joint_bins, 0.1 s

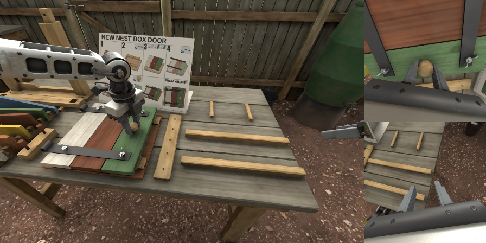R joints 31 73 -20 120 -100 70 6, 459 -295 160, 53 31 -79, 50 -86 -1, 44. L joints 108 50 -120 99 -82 72 120, 458 259 67, 1 1 -100, 96 -27 1, 32. Torso joints 315. Base. Head 12 42. Camera 122 17 435, 73 16 -67, 21 -98 0

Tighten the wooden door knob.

128 128 128 128 128 128 128 103 128 128 128 128 128 128 128 0 128 128 128 128 128 128
